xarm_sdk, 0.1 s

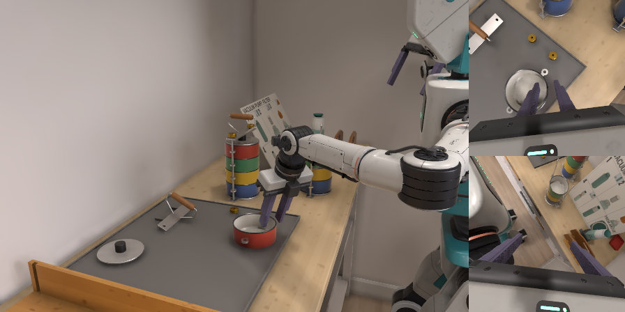R 198 -265 1198, 34 20 -92, 78 -61 15, 128. L 480 317 914, 31 -25 -91, -62 -78 1, 38. Base. Camera 179 1194 1376, 40 -87 -30, -91 -41 -2
right.set_servo_cartesian([197.8, -264.9, 1198.3, 170.7, -21.3, 55.3])
right.set_gripper_position(850)
left.set_servo_cartesian([479.5, 317.1, 913.7, 179.7, -23.8, -38.2])
left.set_gripper_position(255)
base.move(0.0, 0.0, 0.0)

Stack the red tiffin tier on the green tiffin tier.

right.set_servo_cartesian([197.7, -264.7, 1198.3, 170.7, -21.3, 55.3])
left.set_servo_cartesian([479.6, 317.0, 903.7, 179.7, -23.9, -38.2])
